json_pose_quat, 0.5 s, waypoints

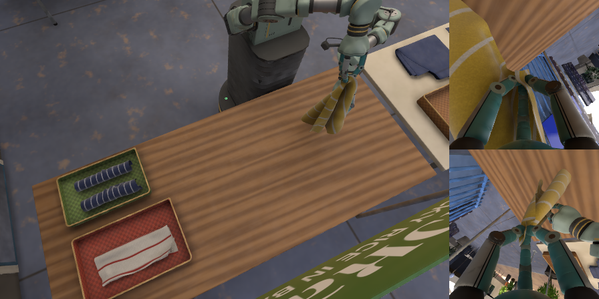R 590 -51 451, 45 -10 -89, -36 89 -28, 0, tips 0 -6 148, 6 7 148, -5 7 148. L 639 11 217, 68 -28 -67, 39 92 1, 0, tips 0 9 148, 6 -5 149, -4 -5 147. Base. Camera 933 -688 1203, -34 16 -93, 42 91 1
{"right": {"position": [0.590, -0.051, 0.451], "rotation": [0.216, -0.213, 0.948, -0.099], "gripper": 0.000, "thumb": [0.000, -0.006, 0.148], "index": [0.006, 0.007, 0.148], "middle": [-0.005, 0.007, 0.148]}, "left": {"position": [0.639, 0.011, 0.217], "rotation": [0.397, 0.185, 0.896, -0.076], "gripper": 0.000, "thumb": [0.000, 0.009, 0.148], "index": [0.006, -0.005, 0.149], "middle": [-0.004, -0.005, 0.147]}, "base": [0.000, 0.000, 0.000]}

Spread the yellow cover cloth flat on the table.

{"right": {"position": [0.620, -0.073, 0.445], "rotation": [0.217, -0.332, 0.909, -0.127], "gripper": 0.021, "thumb": [0.000, 0.014, 0.135], "index": [-0.017, -0.010, 0.130], "middle": [0.018, -0.010, 0.129]}, "left": {"position": [0.663, 0.058, 0.241], "rotation": [0.363, 0.318, 0.876, -0.012], "gripper": 0.022, "thumb": [0.000, -0.013, 0.136], "index": [-0.020, 0.012, 0.129], "middle": [0.018, 0.010, 0.129]}}
